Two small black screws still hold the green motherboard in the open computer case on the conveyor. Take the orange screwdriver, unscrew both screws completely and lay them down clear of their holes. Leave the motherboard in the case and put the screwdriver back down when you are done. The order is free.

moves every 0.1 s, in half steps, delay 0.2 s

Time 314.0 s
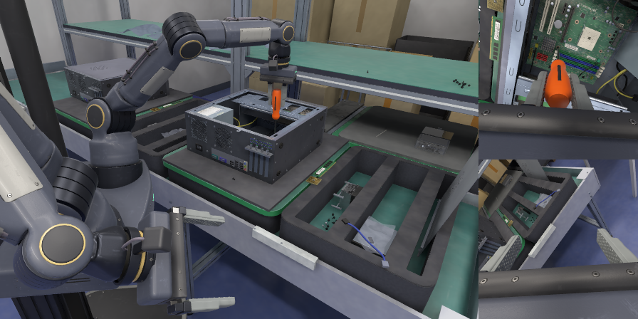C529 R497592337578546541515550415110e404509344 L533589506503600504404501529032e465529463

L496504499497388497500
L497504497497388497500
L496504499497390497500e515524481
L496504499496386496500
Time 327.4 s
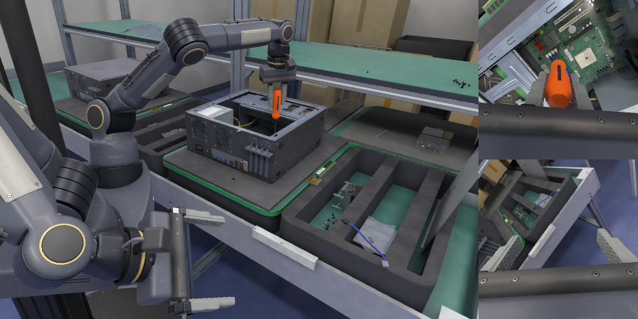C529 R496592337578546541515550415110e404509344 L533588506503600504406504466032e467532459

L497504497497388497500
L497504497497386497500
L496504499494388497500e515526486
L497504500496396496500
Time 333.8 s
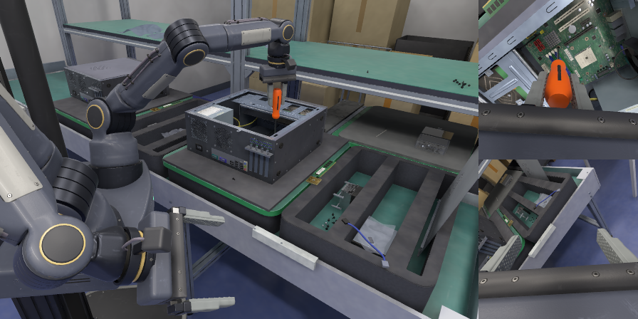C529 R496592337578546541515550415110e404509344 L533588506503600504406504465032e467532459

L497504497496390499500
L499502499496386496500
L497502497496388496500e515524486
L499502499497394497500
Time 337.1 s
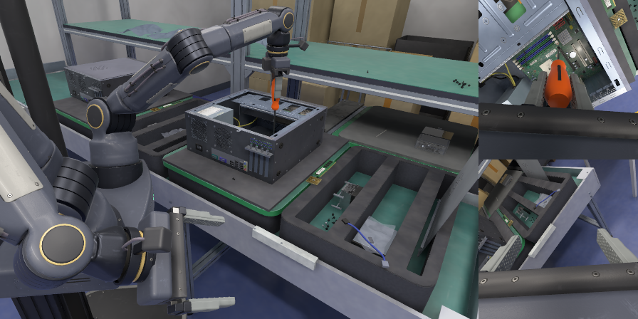C529 R497592337578547541515550415110e404509344 L531580504503600504520503402032e470537454

L453428487505528480500
L450428487506528478500
L448428486506528478500
L448428480507528480500
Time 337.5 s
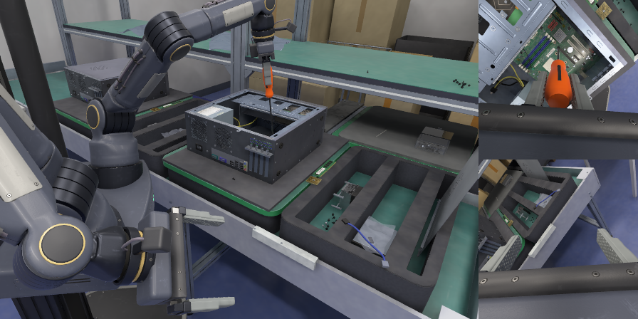C529 R496592337578546541515550415110e404510344 L523566501517598504500504400032e458527448

L449432473509528481500e422466470
L453446450508526491500
L461462430507526504500
L467476417508528512500
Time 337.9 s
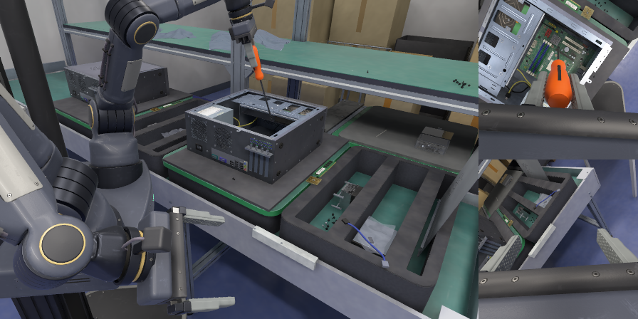C529 R496592337578546541515550415110e404509344 L512552496533594504480512403032e440518442

L473486414507528517500
L477492415504526517500
L478496411504528517500
L478502413502530518500e489512474
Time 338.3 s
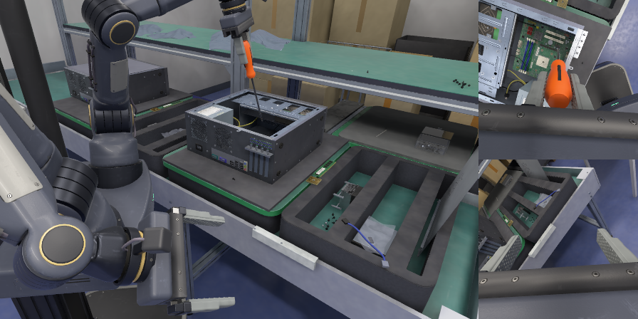C529 R496592337578546541515550415110e404509344 L506547480527596504462514409032e431517435

L482516422502528518500e494514476
L494548446502528515500e500514479
L503578473501528514500e506516481
L508594491501528511500e515516484
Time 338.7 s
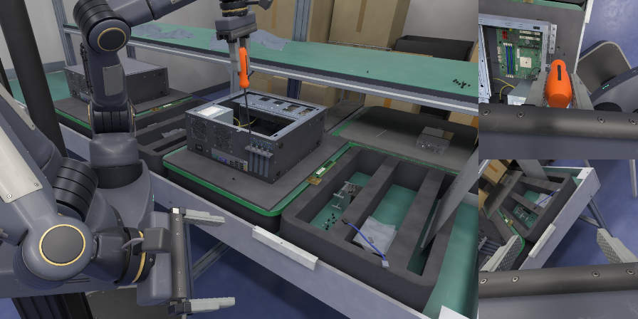C529 R496592337578546541515550415110e404509344 L502550460513599502440510421032e428519430

L511598502500528508500e518516486
L513598506500528508500
L513598506500528508500
L512582505500528506500
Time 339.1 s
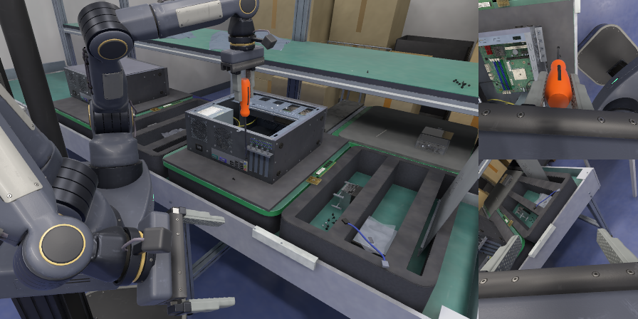C529 R496592337578546541515550415110e404509344 L505570458505600501424504436032e431522426

L509564505499528504500
L502542504499516501500
L497526503
L499514501
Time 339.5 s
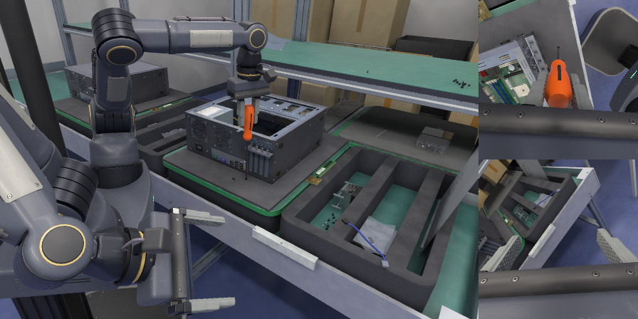C529 R497592337578546541515550415110e404509344 L508587458500600500412500452032e436525426

L499508501500500500500
L496506504e503506494
L490504508
L489504509
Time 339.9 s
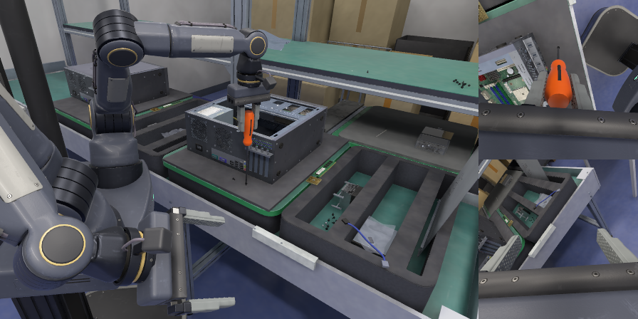C529 R497592337578546541515550415110e404509344 L508590458500600500412500453032e437526425

L489506509
L489508509
L486508509
L486504509
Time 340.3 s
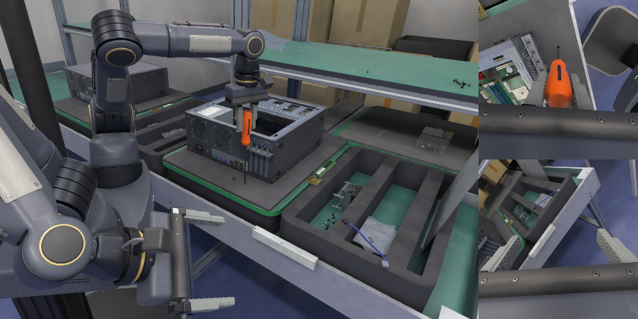C529 R496592337578546541515550415110e404509344 L506591460501600500412500453032e436526425

L485496511
L485488514
L488480511
L490466508
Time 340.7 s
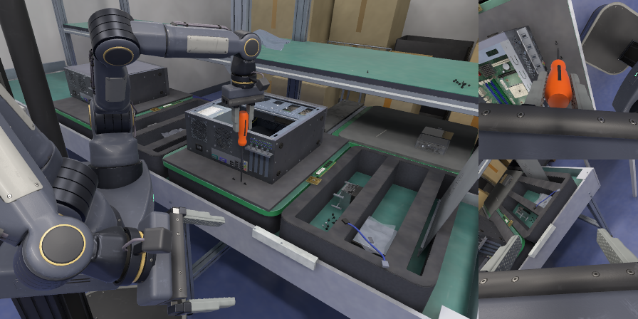C529 R497592337578546541515550415110e404509344 L503592461500600500412500453032e435525425

L492456506
L496468504
hold
hold
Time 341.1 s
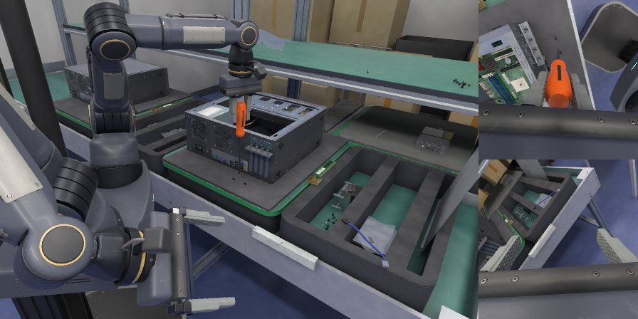C529 R497592337578546541515550415110e404509344 L502586463500600500412500453032e433523427

hold
hold
Le490482520
Le481464545
Le479458559
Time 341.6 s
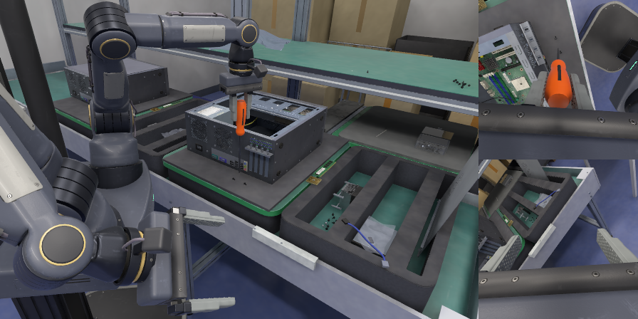C529 R497592337578546541515550415110e404509344 L502584463500600500412500453032e432522427

Le481460563
Le484466563
Le486470563
L503496497500512500500e493474564
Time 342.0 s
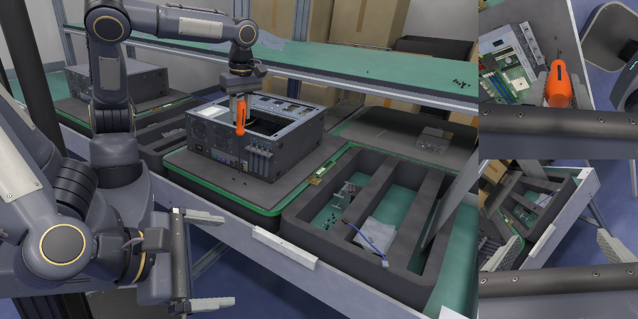C529 R496592337578546541515550415110e404509344 L502584463500600500412500453032e429514439

L520492483503548497500
L541486467506580497500
L560482452510592495500
L572480441512594495500
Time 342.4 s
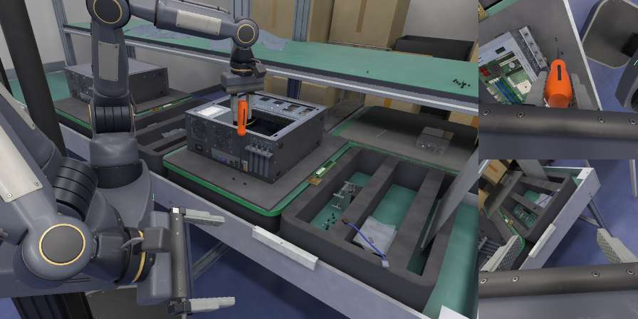C529 R496592337578546541515550415110e404509344 L504584461501600501405501467032e428509451

L575480438517594496500
L568484443521594497500
L546494458530592497500
L525502472537594495500
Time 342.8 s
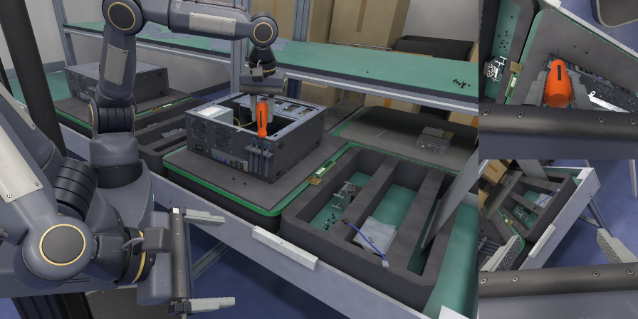C529 R497592337578546541515550415110e404509344 L519580449506599509407502537032e438514449

L508508485542592498500
L498516493547590502500
L497520497550586507500
L499524499555584514500
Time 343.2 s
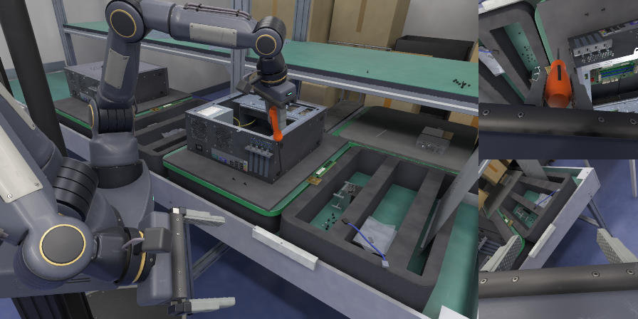C529 R496592337578546541515550415110e404509344 L526580442519594526452486587032e439516444

L497528500556580518500
L499532501559576521500e487514464
L499536504565574526500
L502538507568570529500
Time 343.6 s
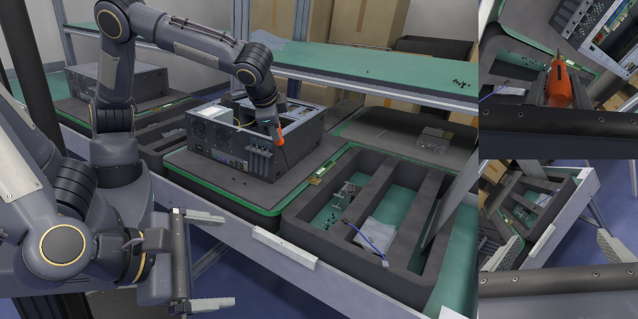C529 R497592337578546541515550415110e404509344 L527586441534583545513449585032e435516440

L505542507570566533500
L503546508571560534500
L500552508576554538500
L500552508574548540500
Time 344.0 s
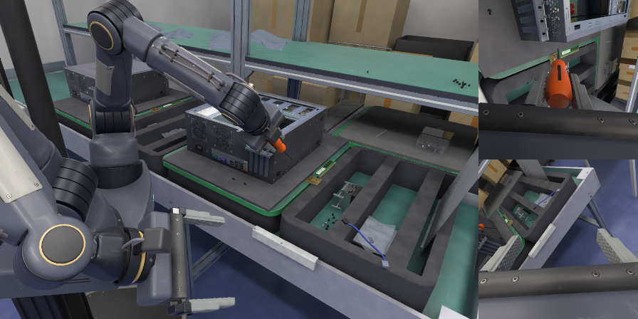C529 R496592337578546541515550415110e404509344 L527594442546565561560427532032e435521431

L499558510576544544500
L498564509580540548500
L496568510582532549500
L498570511574524540500
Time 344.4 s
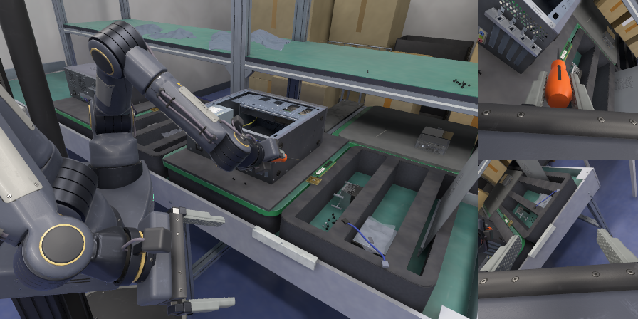C529 R496592337578547541515550415110e404509344 L528607444555542572581451467032e438532419

L499572513556512513500
L499568513535502488500
L501560514523500483500e509608460
L502544513515500486500e504582474
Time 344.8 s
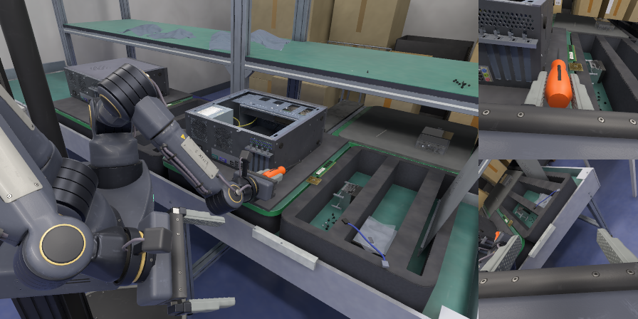C529 R497592337578547541515550415110e404509344 L528620445559519578580498440032e444552407

L500520506507500493500
hold
hold
hold
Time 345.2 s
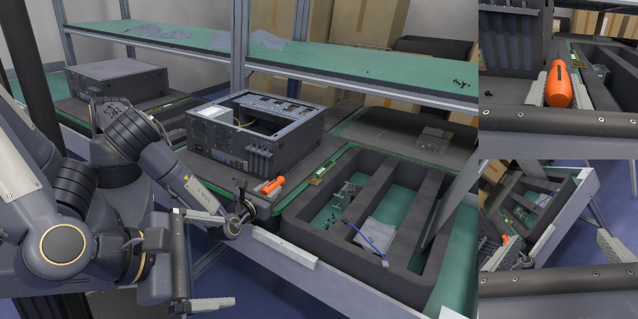C529 R497592337578546541515550415110e404509344 L529632448561500580580500439032e445570401

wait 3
L499496501
hold
L499498501
hold
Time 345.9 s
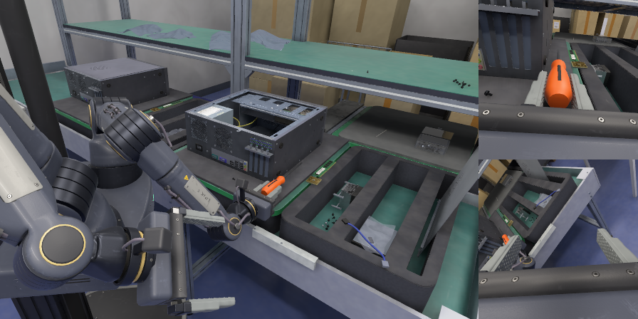C529 R497592337578546541515550415110e404509344 L529632447561500580580500439032e445570401

L499502504
L500512508
L501518511
L500516508
L499510504500500500531
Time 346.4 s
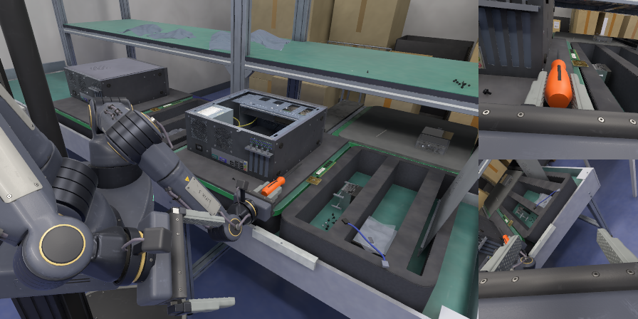C529 R496592337578546541515550415110e404509344 L529633448560500580580500440032e446571401

hold
hold
hold
hold
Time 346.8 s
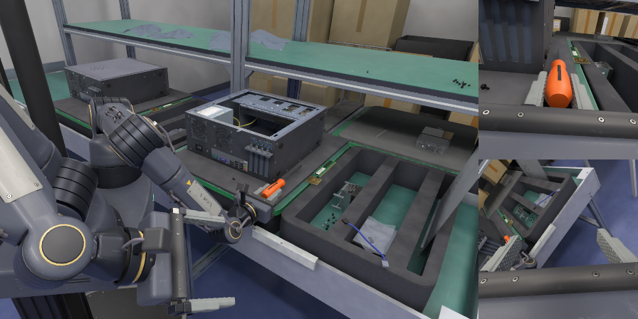C529 R496592337578546541515550415110e404509344 L529635449561500580580500439032e447573401

hold
hold
hold
hold
